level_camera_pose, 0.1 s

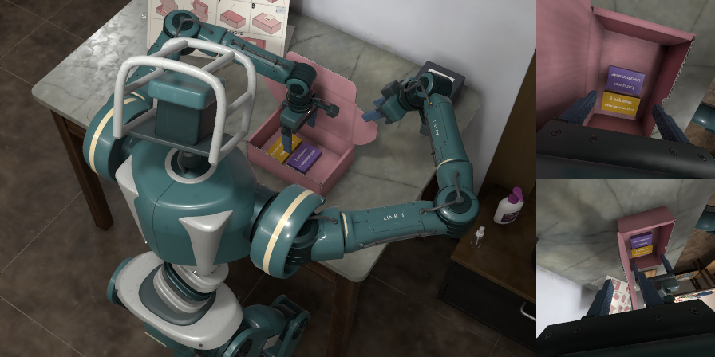R 234 1331 1142, -51 77 37, -60 -1 -80, 44. L 60 1461 1172, 0 100 0, -59 0 -81, 95. Base. Camera 1569, -1 82 58, 100 1 0
R559833536449577537440499420044 L515865543500600500441500419095 B500500500

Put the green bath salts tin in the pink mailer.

R558833536 L505863547502600498440500420095
